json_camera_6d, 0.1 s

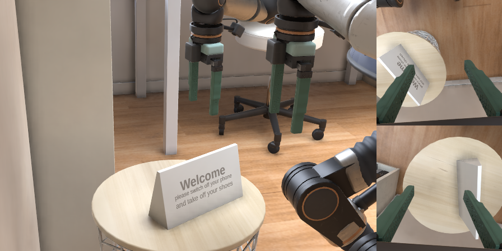R 32 -51 1115, -3 91 41, 47 37 -80, 80. L 169 -17 889, -3 92 40, 26 39 -88, 80. Camera 981, 3 -92 -40
{"right": {"position": [0.032, -0.051, 1.115], "rotation": [0.880, -0.168, 0.443, 0.473, 0.374, -0.798], "gripper": 0.080}, "left": {"position": [0.169, -0.017, 0.889], "rotation": [0.965, -0.075, 0.252, 0.261, 0.394, -0.881], "gripper": 0.080}}

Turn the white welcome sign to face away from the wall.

{"right": {"position": [0.029, -0.018, 1.074], "rotation": [0.835, -0.193, 0.515, 0.548, 0.354, -0.758], "gripper": 0.080}, "left": {"position": [0.169, -0.017, 0.889], "rotation": [0.965, -0.076, 0.252, 0.261, 0.395, -0.881], "gripper": 0.080}}
